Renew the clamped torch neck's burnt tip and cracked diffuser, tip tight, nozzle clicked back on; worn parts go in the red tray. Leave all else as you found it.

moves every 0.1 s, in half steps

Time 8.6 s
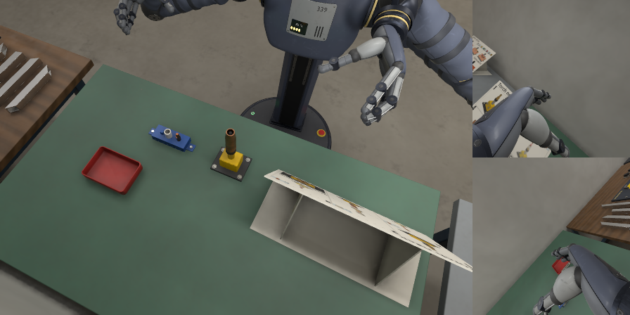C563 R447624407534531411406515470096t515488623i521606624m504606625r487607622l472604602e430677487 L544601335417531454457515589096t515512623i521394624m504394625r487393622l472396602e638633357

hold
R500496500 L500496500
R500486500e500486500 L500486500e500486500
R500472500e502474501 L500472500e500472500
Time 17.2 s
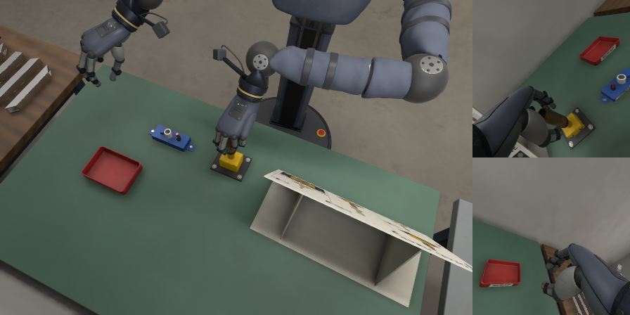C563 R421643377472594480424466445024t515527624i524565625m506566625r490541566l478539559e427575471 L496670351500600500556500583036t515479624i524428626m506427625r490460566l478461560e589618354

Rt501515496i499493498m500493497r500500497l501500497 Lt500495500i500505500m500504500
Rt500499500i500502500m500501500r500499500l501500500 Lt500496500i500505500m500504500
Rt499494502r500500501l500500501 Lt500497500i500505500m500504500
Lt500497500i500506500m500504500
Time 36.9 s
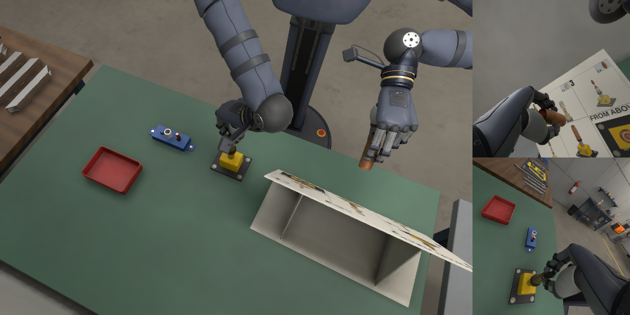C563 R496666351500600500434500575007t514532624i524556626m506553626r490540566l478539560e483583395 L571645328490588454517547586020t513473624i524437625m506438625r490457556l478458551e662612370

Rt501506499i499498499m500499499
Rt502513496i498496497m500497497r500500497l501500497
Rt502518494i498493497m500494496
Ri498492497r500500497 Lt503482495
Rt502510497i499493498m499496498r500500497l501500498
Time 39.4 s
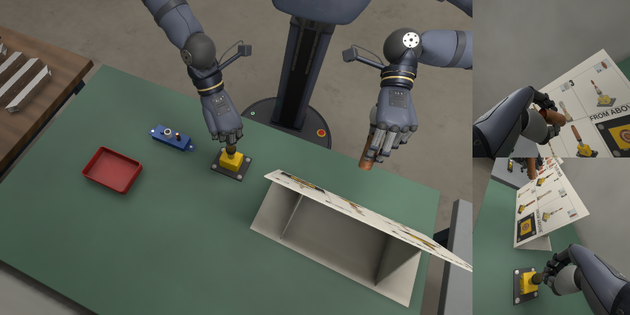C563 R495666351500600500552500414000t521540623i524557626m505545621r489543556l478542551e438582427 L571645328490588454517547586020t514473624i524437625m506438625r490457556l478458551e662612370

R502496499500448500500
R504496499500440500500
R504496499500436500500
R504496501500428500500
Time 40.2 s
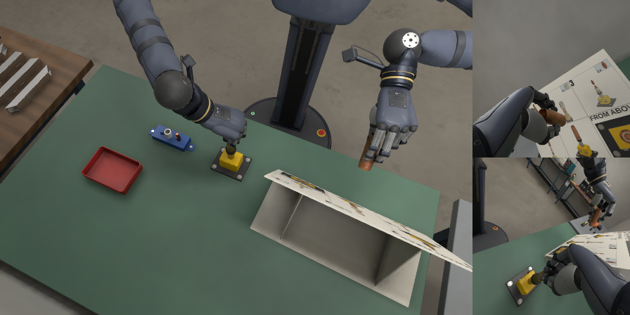C563 R495666350500600499599501511000t521540623i524557626m506545622r489543556l478542551e442605416 L571645328491588454517547587020t514473624i524437625m506438625r490457556l478458551e662612370

R505498505502394501500e577510427
R505498505502396501500
R504498507501396502500e582496439
R504498507501396502500
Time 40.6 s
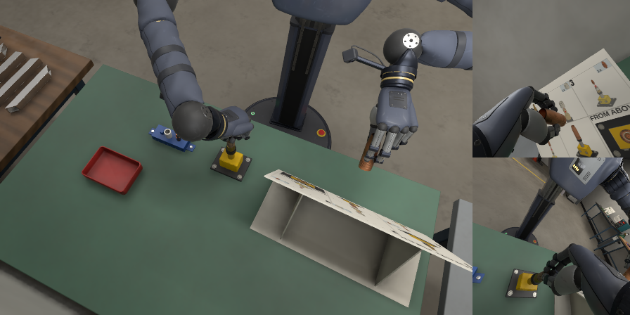C563 R496666350501600499563500578000t521540623i524557626m506545622r489543556l478542551e458607402 L571646328491588454517547587020t514473624i524437625m506438625r490457556l478458551e662612370

R502496507501394502500
R500496506501412502500e550490474
R500496506501452502500
hold
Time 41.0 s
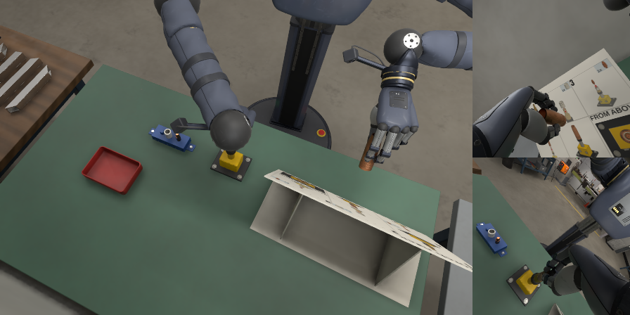C563 R496666350501600499508501600000t521540623i524557626m506545622r489543556l478542551e469605396 L571646328490588454517547587020t514473624i524437625m506438625r490457556l478458551e662612370

hold
hold
Rt498508497i498492497m500501500
Rt500501500i500499500m500501500
Rt500499500i500501500
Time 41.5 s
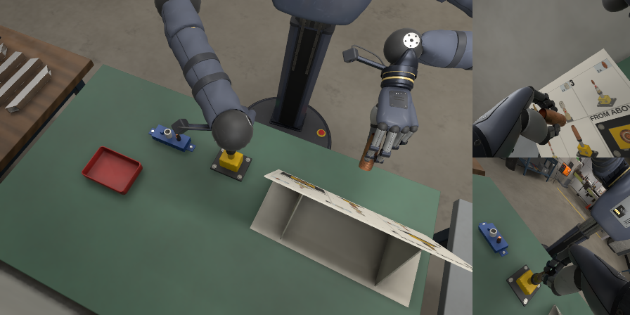C563 R496666350501600499507501600000t522538624i524558626m505545622r489543556l478542551e469605396 L571645328490588454517547587020t514473624i524437625m506438625r490457556l478458551e662612370

Rt500498500i500503500m500503501
Rt499497500i499503500m500505501
Rt498494500i500506499m500512501r500499501l500499501
R497500505502500501500t495492500i500505499m501518502r500500503
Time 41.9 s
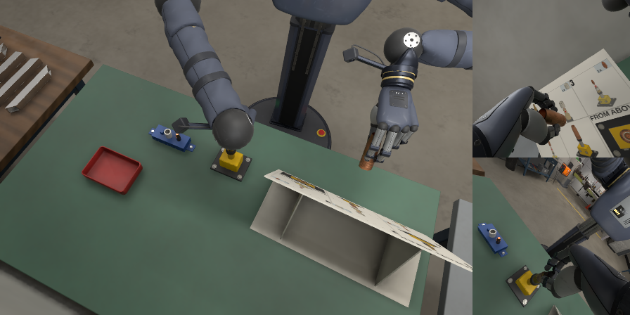C563 R496665350501600499507501600009t521533624i524562626m505552622r490542557l478541552e469605396 L571645328490588454517547586020t514473624i524437625m506438625r490457556l478458551e662612370

Rt494493501i500503500m501518503r500498506l501498505
Rt496498501r500499503l501499504
Rt498501501i500499500m500502502r501497504l501498504
Rt499502500m500497501r501498503l501499503
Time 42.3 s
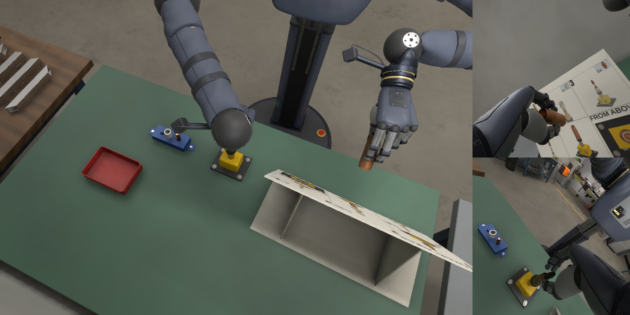C563 R496666351501600500507500600020t516530625i524564626m506566626r490540562l479539556e469605396 L571645328490588454517547586020t514473624i524437625m506439625r490457556l478458551e662612370

Rr500499503
R500500500500516500500
R500500500500556500500r500500502l500500501
R499500502500590500500r500501502e450506526 Le502500501
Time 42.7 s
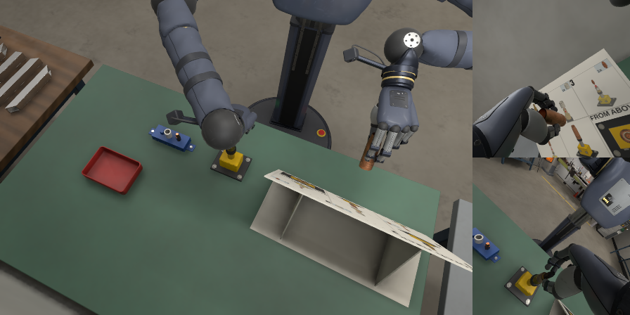C563 R496666351500600500535500594018t516530624i524563626m506563626r490539565l479538558e466607397 L571645328490588454517547587020t514473624i524437625m506438625r490457556l478458551e662612370

R498500501500602500500l500501501
R498498501500602500500
R498498501500602500500e418498561
R499498502498604499500
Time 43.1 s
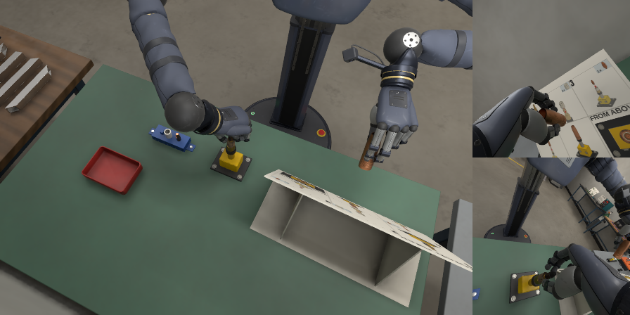C563 R496666351499600500590501543018t516530624i524563626m506563626r490540566l479539559e451607407 L571645328490588454517547586020t514473624i524437625m506438625r490457556l478458551e662612370

R500498500499604498500e425486573 Le498498499
R499498502499604498500
R500498500498604499500e444470572
R500498500498598499500e462456556
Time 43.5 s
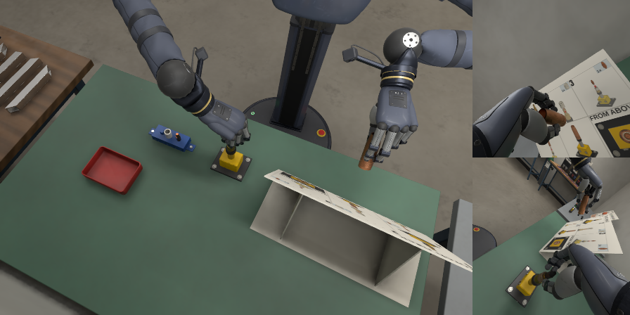C563 R496666351499600501594501467018t516530624i524563626m506563626r490540566l479539559e437603422 L571645328490588454517547587020t514473624i524437625m506438625r490457556l478458551e662611370

R502498501499582498500
R502498501498568499500e496436522
R502500501498562499500e515416506
R502498501498558499500
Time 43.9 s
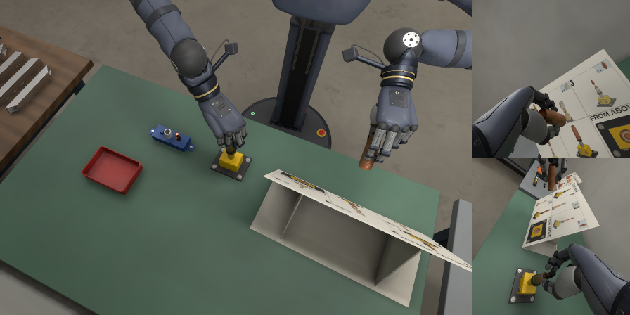C563 R496666351499600500565500424018t516530624i524563626m506563626r490540566l479539559e436588427 L571645328490588454517547586020t514473624i524437625m506439625r490457556l478458551e662612370

R499498502500552500500e521442497
R499498502502548499500e509480498
R499502502502550499500e496514499
R499502502500564500500e486548496
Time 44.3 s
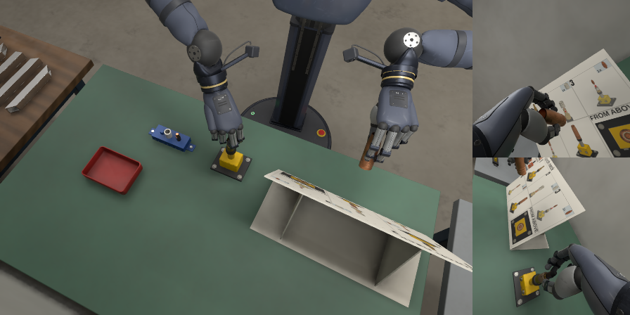C563 R496666351500600501531501405018t516530624i524563626m506563626r490540566l479539559e438582427 L571645328490588454517547587020t514473624i524437625m506439625r490457556l478458551e662612370

R499498498498578501500e490568485
R499496498498590501500
R501498498500598500500
R502500499500602500500
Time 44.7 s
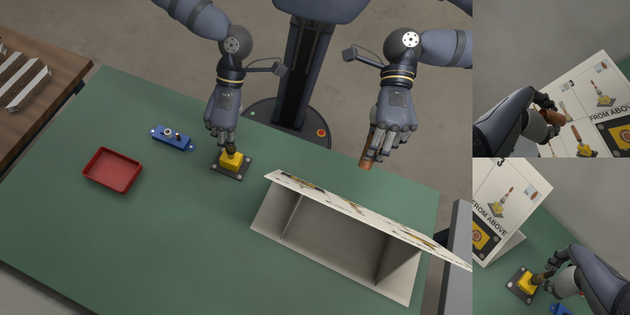C563 R496665351501600500463500407018t516530624i524563626m506563626r490540566l479539559e440592420 L571645328490588454517547586020t514473624i524437625m506439625r490457556l478458551e662612370

R502502499501604502500e565504428
R500500500501604502500e572500430
R499500502502604501500e575500437
R501500502502602501500
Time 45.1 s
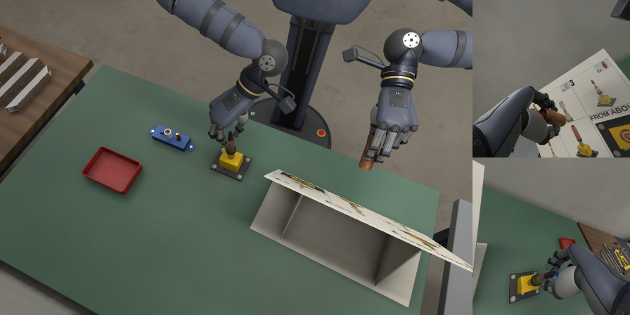C563 R496665351501600499408500460018t516530624i524563626m506563626r490540566l479539559e454593406 L571645328490588454517547586020t514473624i524437625m506439625r490457556l478458551e662611370

R502500501502602501500e566512453
R501502502502604501500e567502460
R502500501502604501500e560498468
R502498501502588501500e547498477
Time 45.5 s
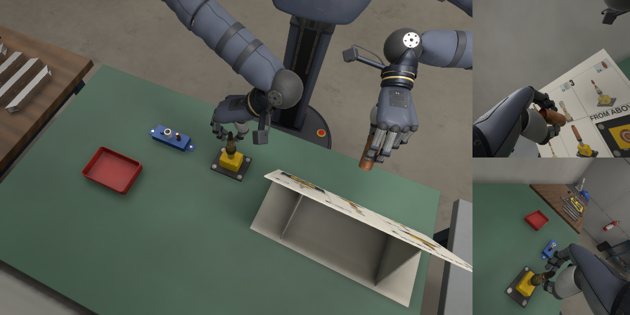C563 R496666351500600500407500536018t516530624i524563626m506563626r490540566l479539559e467594398 L571645328490588454517547587020t514473624i524437625m506439625r490457556l478458551e662612370

R499498502502562501500e533494486
R498500501500546500500e520492493 L499498502
R499502502500542500500e527482493
R501500502500540500500e550450492
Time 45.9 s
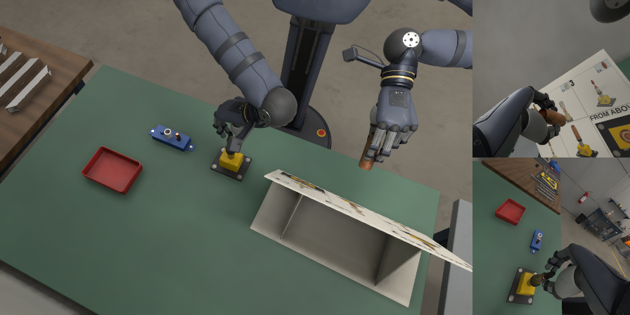C563 R496666351500600500426500567018t516530624i524563626m506563626r490540566l479539559e474592395 L571645328490588454517547586020t514473624i524437625m506439625r490457556l478458551e662612370

R502498499500530500500e549448496
R501496498
R500498500501502498500
hold
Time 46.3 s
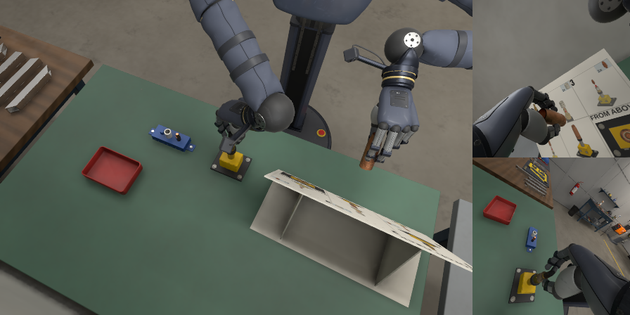C563 R496665351500600500433500574018t516530624i524563626m506563626r490540566l479539559e480585395 L571645328490588454517547586020t514473624i524437625m506439625r490457556l478458551e662612370

hold
hold
Rt499505500i500494500m500494500
hold
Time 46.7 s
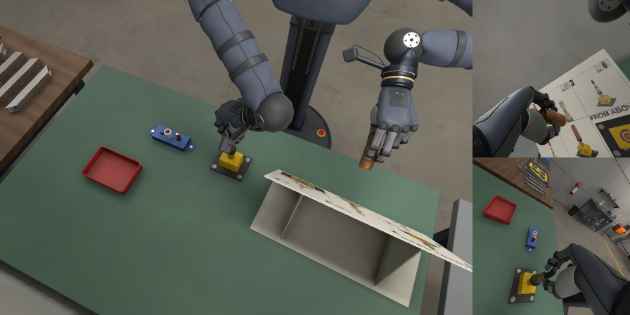C563 R496665351500600500433500574012t515533625i524560626m506560626r490540566l479539559e480585395 L571645328490588454517547587020t514473624i524437625m506439625r490457556l478458551e662612370

Rt500505500i500494500m500494500
R498500501t500505500i500494500m500494500
Rt500500499i500493500m500494500
Rt500503499i499497499m500499499
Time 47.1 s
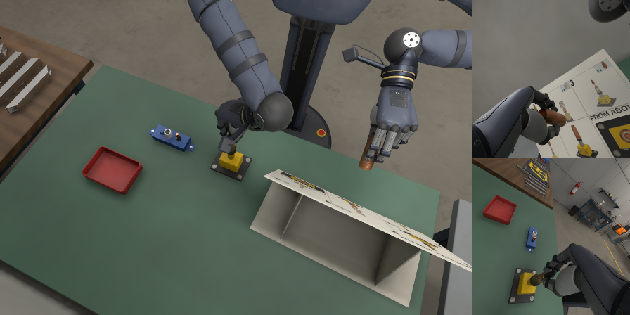C563 R496665351500600500433500574006t515533625i525555627m506554626r490540566l479539559e480585395 L571645328490588454517547586020t514473624i524437625m506439625r490457556l478458551e662612370

Rt501508498i499497498m500498498r500500499
Rt502514496i498496497m500496497r500500497l500500497
R500500500500490500500t502514496l501500497
R499500502500454500500i498494498r500500497
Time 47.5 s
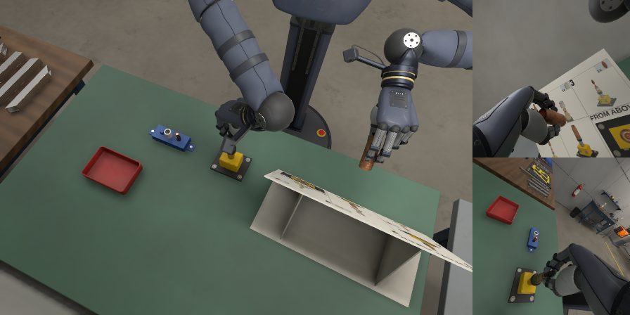C563 R496666350500600500427500569004t515536624i524556625m507555625r490540563l479539557e480585395 L571645328490588454517547587020t514473624i524437625m506439625r490457556l478458551e662612370

R497498503500416500500m499495498r500500497l501501498e479474515
R497500503500400500500t501512496l500500498e458486520
R499500502500398500500t501514495i499493497m499495497r500500497l500500498e438502525
R499500502500398500500m500496498r500500497l500500498e424516530
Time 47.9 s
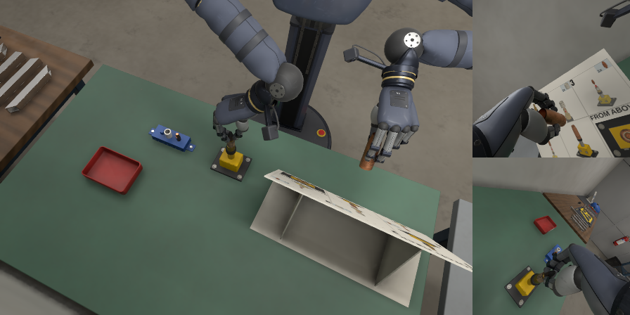C563 R496666351500600501400500501002t515537624i524556626m506553624r490540560l479540554e471582399 L571645328490588454517547587020t514473624i524437625m506439625r490457556l478458551e662612370

R498498501498398499500t501513496l500501498
R498498499498398499500m500497499r500501497l500501498
R500498500500396500500
R500498500500396500500
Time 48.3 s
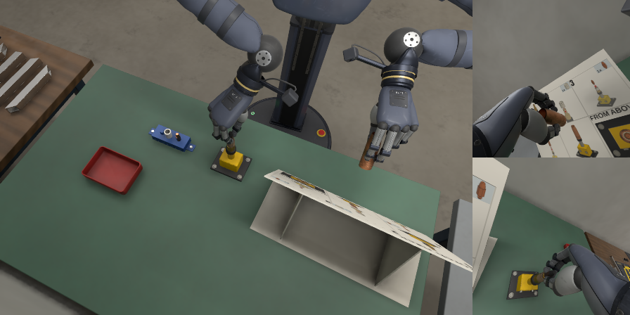C563 R496666351500600501429500429002t514537624i525555625m506553625r490541557l479541552e456582408 L571645329490588454517547586020t514473624i524437625m506439625r490457556l478458551e662612370

R498498499498398499500i497492497r499501499l500501499e429498564
R500498500499398498500
R500498500500402500500e445502560
R500498500500412500500t502512496r500502499
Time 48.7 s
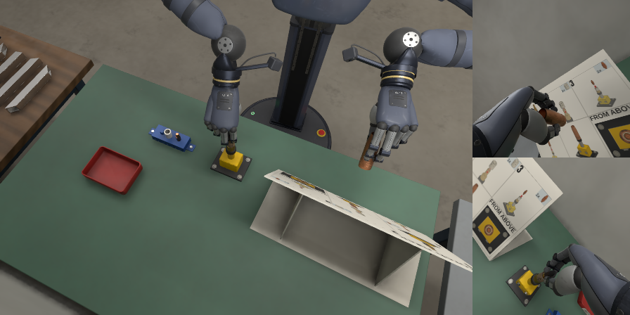C563 R496666351499600501497501400002t514537624i524556626m506553625r490542556l478542551e442582422 L571645328490588454517547586020t514473624i524437625m506439625r490457556l478458551e662612370

R502500501501422498500e479490534
R502500501501430498500
R502498501498440499500
R502498501498448499500e487516509
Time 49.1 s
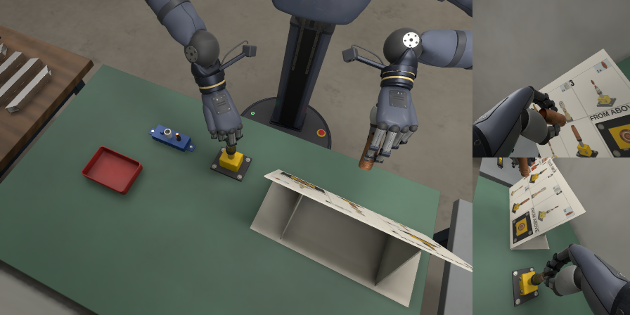C563 R495666351499600500545500411002t514537624i524556626m506553625r490543556l478542551e439580427 L571645328490588454517547587020t514473624i524437625m506439625r490457556l478458551e662612370

R504498501500450500500e475550510
R502498501500450500500
R502498501500444500500
R504498501500438500500
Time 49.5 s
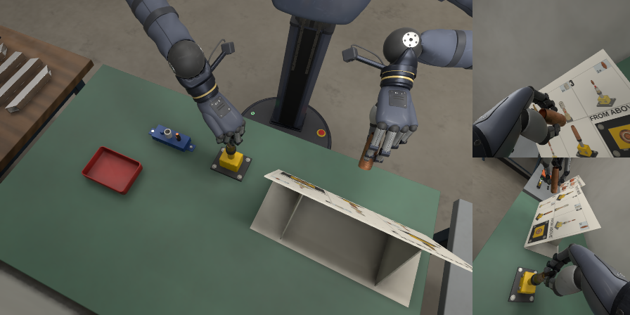C563 R495665351499600500576501436002t514537624i524556625m506553625r490543556l478542551e435592428 L571645328490588454517547586020t514473624i524437625m506439625r490457556l478458551e662612370

R504498501500434500500
R503498503500420500500
R503498503500404500500e532544450
R503500503500398500500
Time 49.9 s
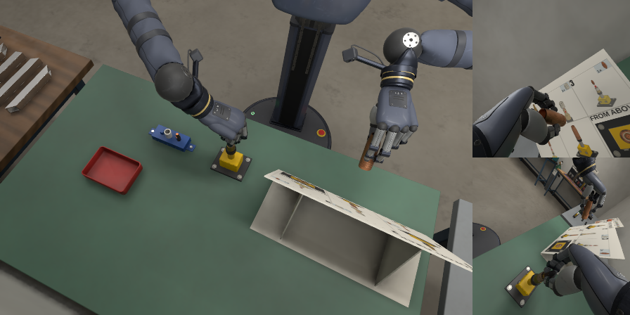C563 R495665350500600500600500494002t514537624i524556625m506553625r490543556l478542551e438604421 L571645328491588454517547586020t514473624i524437625m506438625r490457556l478458551e662611370

R503498503500396500500e562520430
R503498503500396500500
R503498503501396502500e580502432
R503498505501396502500
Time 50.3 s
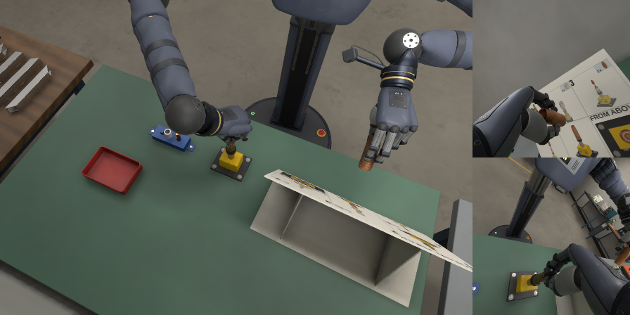C563 R496665350501600499575500566002t514536624i524555625m506553625r490543556l478542551e452607406 L571645328491588454517547587020t514473624i524437625m506439625r490457556l478458551e662612370

R501498504499396502500e578494448
R501498504499396502500
R501498504499402504500e561486466
R501498504501436504500m500499499
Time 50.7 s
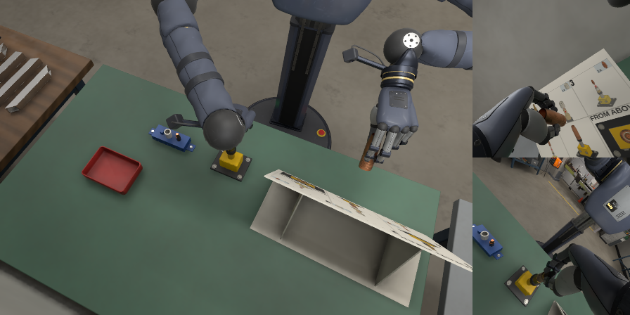C563 R496665350502600500512500599003t515536624i523555625m506552624r490543556l478542551e467606397 L571645328490588454517547587020t514473624i524437625m506439625r490457556l478458551e662612370

R501498504501474504500
hold
hold
Rt500508498i499496499m500499500
Rt500501500i500499500m500499500
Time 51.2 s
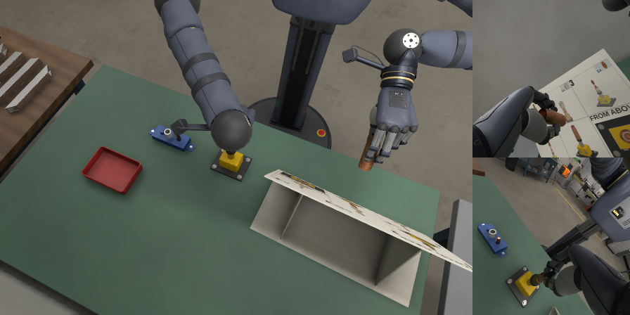C563 R496665350501600500507499600003t515536625i524555625m506553624r490543556l478542551e469605396 L571646328490588454517547587020t514473624i524437625m506439625r490457556l478458551e662612370

Rt500499500i500501500m500501500
Rt500498500i500503500m500503500
Rt500497500i500504500m500505500
Rt500496499i500507500m500508500r500499502l500499501
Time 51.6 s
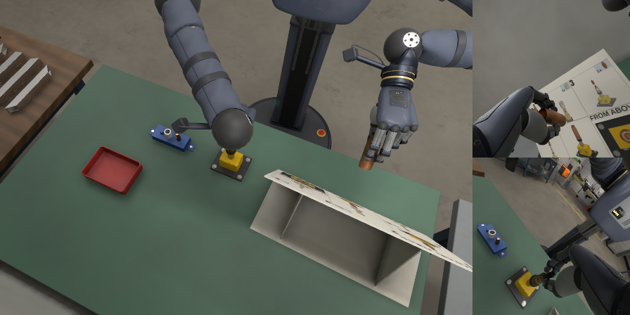C563 R496665351501600500507499600010t515532625i524558626m506555624r490543556l478542551e469605396 L571645328490588454517547586020t514473624i524437625m506439625r490457556l478458551e662612370

R498500499m500507501r500498503l500499504
Rt500499500m500505501r500498507l500499503
Ri500501500m500503501r500500504l501499505
Rt500501500r500500502
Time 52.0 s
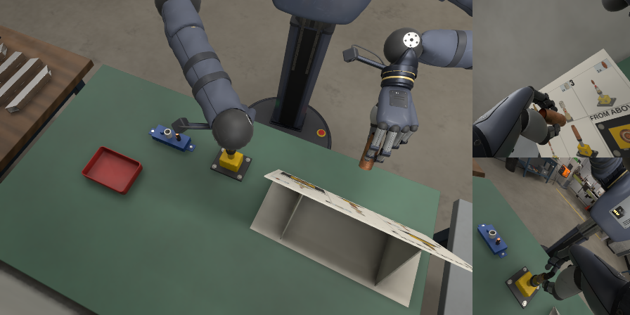C563 R496665351500600500507500600018t515529625i524563626m506562625r490541562l478540555e469605396 L571645328490588454517547586020t514473624i524437625m506439625r490457556l478458551e662612370

R500500500500520500500r500500502l500500503
R500500500500560500500l500500502
R498500501500592500500r500500502e445508529 Le500502500
R496500501500602500500r500500502
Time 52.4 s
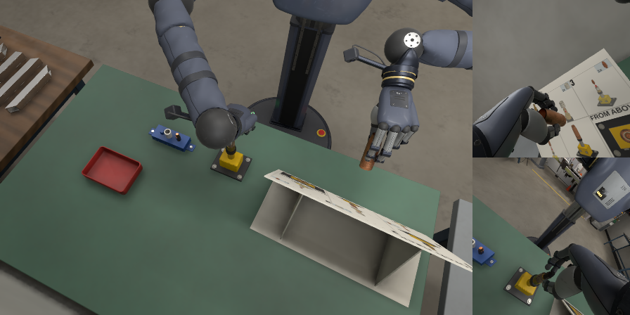C563 R496665351500600500545500589018t515530624i524563626m506563626r490541564l478540558e463607399 L571645328490588454517547587020t514473624i524437625m506439625r490457556l478458551e662612370

R498498501498602499500l501500501e421500549
R499498502498602499500r500499501
R499498502500604500500r500499501l500499501e420492568 Le498498499
R499498502501604498500
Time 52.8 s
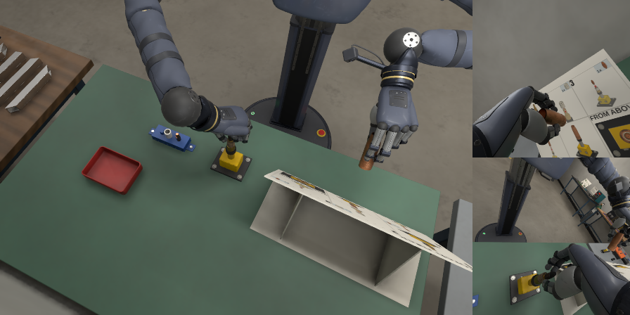C563 R496666351499600500595501532018t515530624i524563626m506563626r490541566l479539559e446606411 L571645328490588454517547586020t514473624i524437625m506439625r490457556l478458551e662611370

R500498500499604498500e435476572
R500500500498604499500
R499498502498596499500
R501496502496580499500e479450540
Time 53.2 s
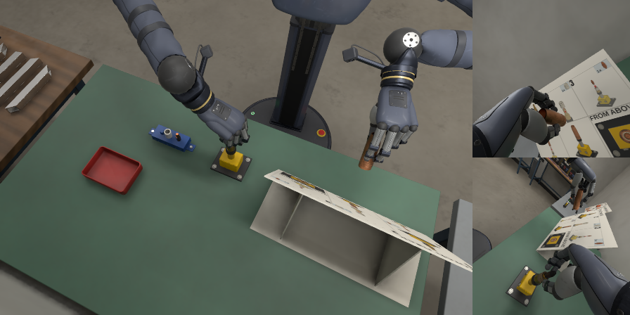C563 R495666351499600501591501458018t515530624i524563626m506563626r490540566l478539560e435600425 L571645328490588454517547587020t514473624i524437625m506439625r490457556l478458551e662612370

R504498501498570499500e499430520
R502498501498564499500
R500498500498558499500
R499500502501552498500e519448497
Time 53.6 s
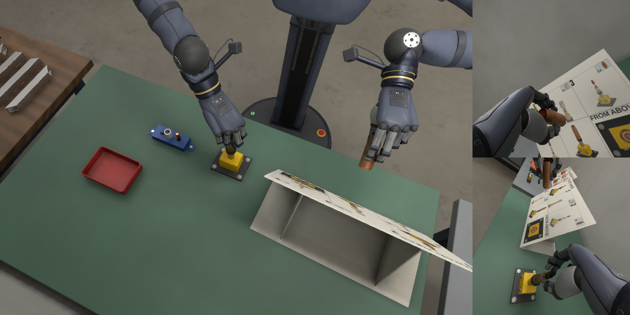C563 R496665351499600500560500420018t515530624i524563626m506563626r490540566l478539560e437585428 L571645328490588454517547587020t514473624i524437625m506439625r490457556l478458551e662612370

R501500502502550499500e509482496
R502500501502554501500e495520497
R500500500499566502500e487552493
R499500498498578499500e494562482
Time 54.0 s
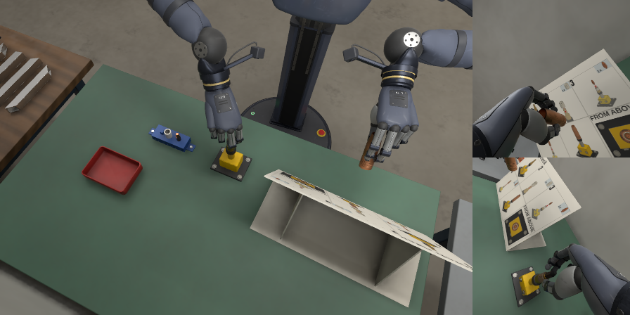C563 R496665351499600501521501402018t515530624i524563626m506563626r490540566l478539560e436587427 L571645328490588454517547586020t514473624i524437625m506439625r490457556l478458551e662612370

R499498498498588499500
R501498498500598500500
R502500499499602502500
R502500501501602502500e566504429
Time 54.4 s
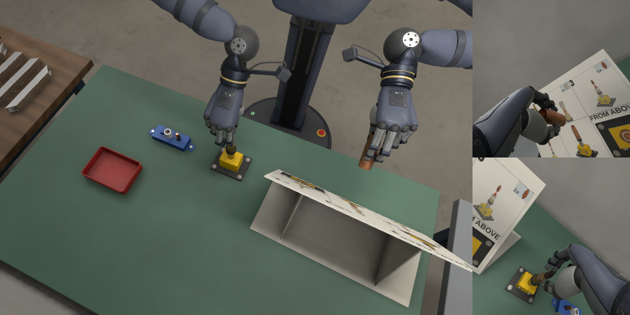C563 R496665351501600500452500412018t515530624i524563626m506563626r490540566l478539560e443593416 L571645328490588454517547586020t514473624i524437625m506439625r490457556l478458551e662612370

R500502500502604501500e574496431
R500500500502604501500e575500437
R499500502502602501500
R501500502502602501500e570500454
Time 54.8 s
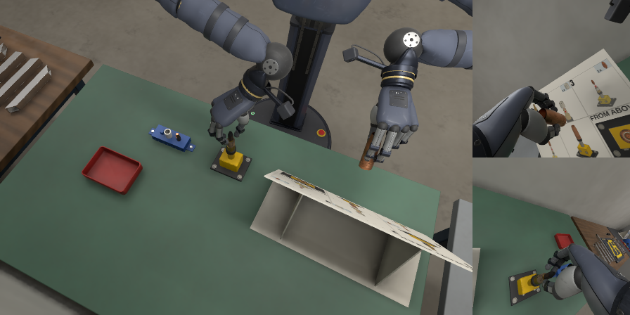C563 R496665350501600499404500472018t515530624i524563626m506563626r490540566l478539560e457594403 L571645328490588454517547586020t514473624i524437625m506439625r490457556l478458551e662612370

R501502502502604501500e566498462
R502498501502602501500e560498468
R501500502502586501500e549490478
R500498500502562501500e535490486
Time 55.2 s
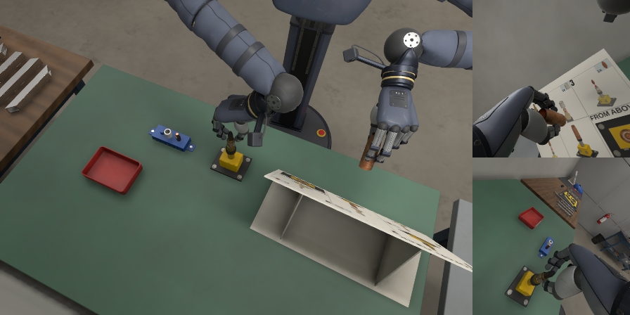C563 R496665351500600500410500543018t515530624i524563626m506563626r490540566l478539560e470593397 L571645328490588454517547586020t514473624i524437625m506439625r490457556l478458551e662612370

R500500500500550500500e523496492
R499500502500546500500e535470493
R499498502500538500500e547448496
R501496498
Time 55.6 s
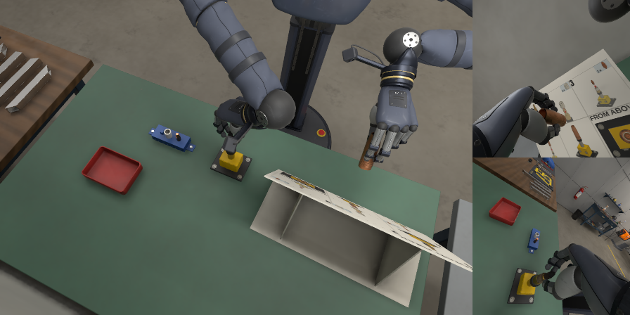C563 R496665351500600500430500572018t515530624i524563626m506563626r490540566l478539560e478587395 L571645328490588454517547587020t514473624i524437625m506439625r490457556l478458551e662612370

R500498500501504498500e510486501
Re502494501
hold
hold
